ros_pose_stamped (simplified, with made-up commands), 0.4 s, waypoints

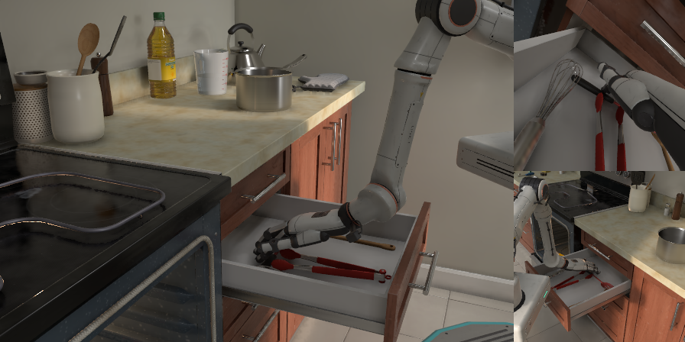R 224 590 610, 17 15 -97, 72 65 23, 3, tips 79 147 106, 32 162 171, 6 181 171, -20 171 166, -53 166 131. Camera -831 1101 1271, 88 -34 -32, -36 -93 0
pose: {position: {x: 0.2243, y: 0.5900, z: 0.6100}, orientation: {x: 0.402, y: 0.908, z: 0.105, w: 0.046}}
gripper: {position: 0.0028}
thumb: {thumb_x: 0.0790, thumb_y: 0.1474, thumb_z: 0.1060}
index: {index_x: 0.0324, index_y: 0.1622, index_z: 0.1712}
middle: {middle_x: 0.0061, middle_y: 0.1809, middle_z: 0.1709}
ring: {ring_x: -0.0195, ring_y: 0.1707, ring_z: 0.1655}
little: {little_x: -0.0527, little_y: 0.1656, little_z: 0.1312}

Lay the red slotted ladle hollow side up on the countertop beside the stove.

pose: {position: {x: 0.2355, y: 0.5919, z: 0.6660}, orientation: {x: 0.380, y: 0.920, z: 0.085, w: -0.050}}
gripper: {position: 0.0074}
thumb: {thumb_x: 0.0783, thumb_y: 0.1472, thumb_z: 0.1067}
index: {index_x: 0.0322, index_y: 0.1709, index_z: 0.1664}
middle: {middle_x: 0.0061, middle_y: 0.1808, middle_z: 0.1709}
ring: {ring_x: -0.0194, ring_y: 0.1700, ring_z: 0.1652}
